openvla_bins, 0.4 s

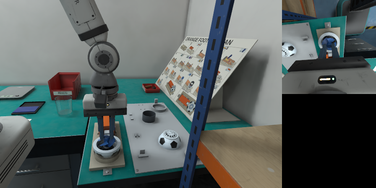R -101 118 457, -5 93 36, -98 3 -20, 17. Base. Camera 359, 5 -93 -36

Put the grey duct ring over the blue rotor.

129 126 128 128 128 128 68 128 128 128
